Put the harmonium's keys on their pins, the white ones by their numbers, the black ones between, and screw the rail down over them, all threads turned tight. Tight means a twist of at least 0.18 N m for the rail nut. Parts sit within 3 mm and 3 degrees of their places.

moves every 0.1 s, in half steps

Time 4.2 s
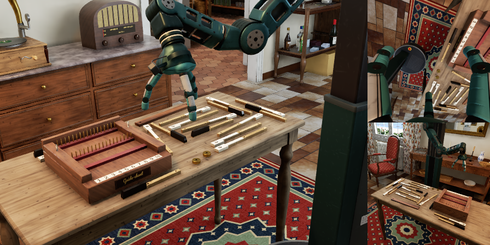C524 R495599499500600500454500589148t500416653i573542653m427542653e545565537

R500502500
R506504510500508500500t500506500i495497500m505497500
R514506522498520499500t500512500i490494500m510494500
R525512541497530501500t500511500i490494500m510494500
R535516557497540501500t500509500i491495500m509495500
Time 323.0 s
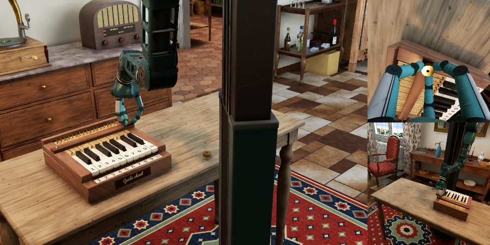C524 R448645585500600500554500416021t500480652i516509651m484509651e483581510

R497500501500478500500t500499500i499500500m501500500
R497500501500450500500i501500500m499500500
R497498501499420502500t500499500i501501500m499501500
R500498500499400502500t500498500i501501500m498501500
R502498501500390500500t500498500i501501499m498501500
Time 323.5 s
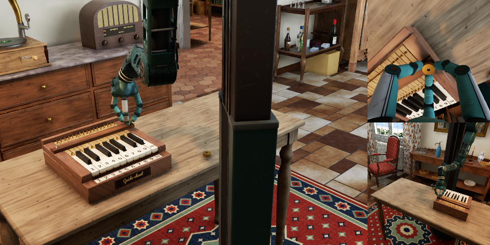C524 R448645585501600500593499464027t500477652i518511652m482511652e483580515

R501498503502386501500
R498500504501384503500
R499502502499384502500
R499502502500382500500i502501500m499501500
R500502500501384498500t500499500i502501501m498501500
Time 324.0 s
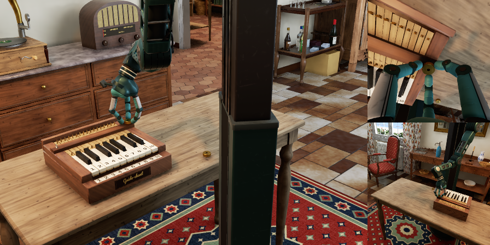C524 R448644585500600501577499564030t500476652i520511651m480511652e479573532

R500500500501384498500i502501501
R500500500500384500500i502501501m498501501
R500502500500384500500
R498502499501384498500
R497502501501384498500
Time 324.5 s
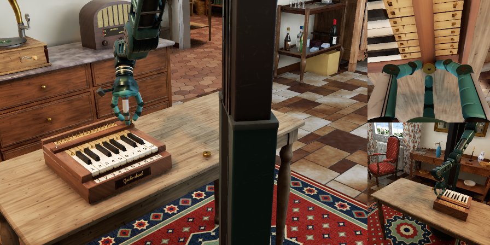C524 R448644585499600502482498598034t500475652i522513652m478513653e470564544

R497502501501386498500
R498502499501384498500
R498502499501384498500
R500504500499384497500
R500504500499384497500
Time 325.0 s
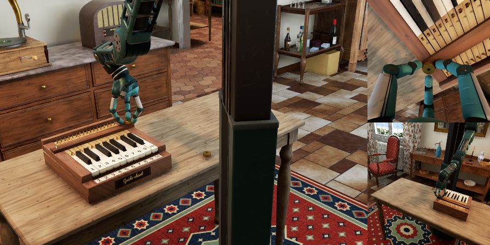C524 R448644585499600501405499532034t500475652i522513652m478513653e464566538

R500504500501384498500
R501502498501384498500
R501502498501384498500
R501502498500384500500
R501504498500384500500
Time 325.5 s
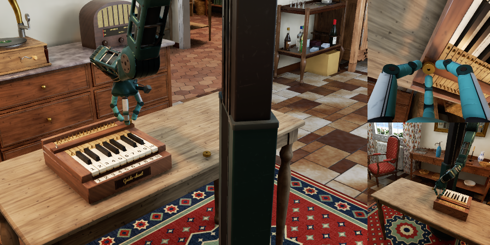C524 R448644585500600500419499442034t500475652i522513652m478513653e471576522

R501504498500384500500
R501506498500384500500
R502508501502390501500
R502508501502398501500
R501506503502414501500
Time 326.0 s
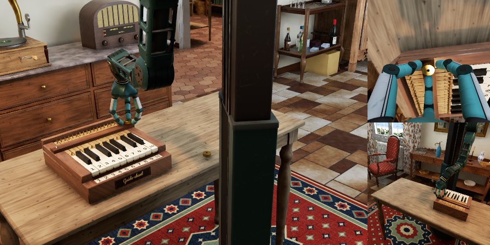C524 R448645585500600500514500401034t500475652i522513652m478513653e481581510

R501504503502448501500
hold
hold
Rm501499500
R501502498498502499500t500504500i496498500m505497500
R501502498498508499500
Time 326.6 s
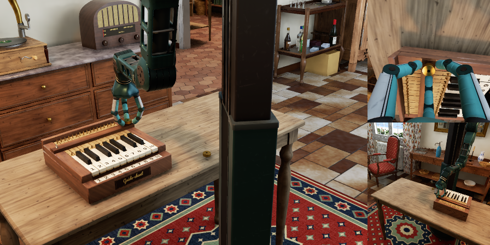C524 R448645585500600500528500404032t500476652i521512652m479512653e482581509

R500502500500526500500t500504501i496497500
R498504499500548500500t500502499i496498498m505497498
R498504499500574500500t500507496i490494495m511494494
R500502500500594500500t500508496
R499502502501606498500m510494495
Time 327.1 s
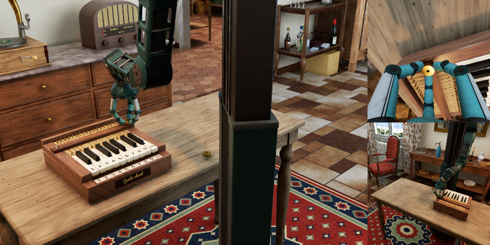C524 R448646585500600500487500401023t500479652i516509651m483510652e478580512

R499500502501610498500t500510496i489493494m513492493
R499500502500612500500t500512494i486492492m516491491
R499500502502614501500t500513494i485491491m518490490
R499500502500614500500i484491491m518489489
R499500502500614500500t500513494m519489489
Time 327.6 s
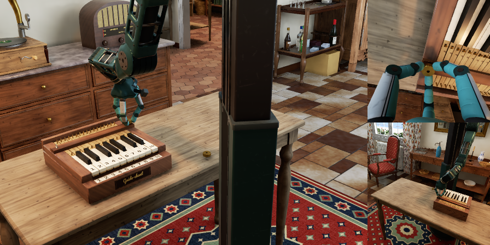C524 R448646585500600501405500468021t500480651i516509651m483510652e468574526

R501500503500614500500
R501500503499612502500
R502500501499612502500
R502500501501614503500
R502500501499614502500
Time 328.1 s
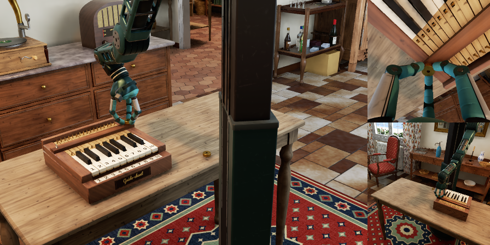C524 R447646585500600502423499564021t500481651i516509651m484510652e464564541

R502500501498614504500
R502500501498616504500
R502500501498614504500
R502500501498614504500
R503500499500616504500t500512494i485491491m518489490
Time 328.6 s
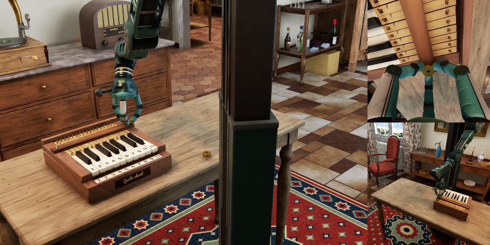C524 R448646585501600501515499599021t500481651i516509651m484509652e471564544

R503500499501616503500
R503500499501614503500
R501500498501614503500
R501500498501616503500
R501500498501616503500
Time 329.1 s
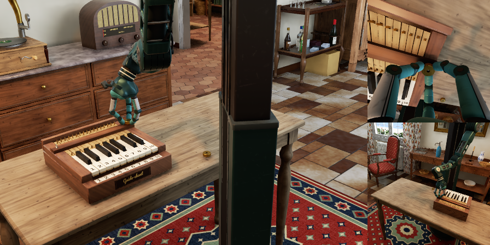C524 R448646585502600500588498547021t500480651i516509651m484509652e480575529

R501500498501616503500
R499500497501614503500
R499500497504614502500
R499500497504610502500
R499500497504602502500
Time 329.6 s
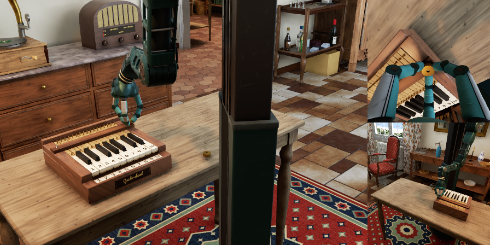C524 R448646585501600499580499441021t500480651i516509651m484509652e483581513

R498500499502580501500
R498500499502542501500
hold
hold
R498500499502492501500t500511495i488492493m514491492
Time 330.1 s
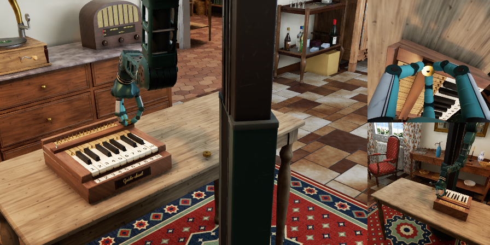C524 R448646585500600499554499416021t500480651i516509651m484509652e483581510

R498500499502480501500t500504498i495497498m506496497
R498498499502450501500t500499500i501500500m499500500
R498496499502420501500t500499500
R500496500500400500500t500499500i501501500m499501500
R502496501500390500500t500498500i501501500m498501500
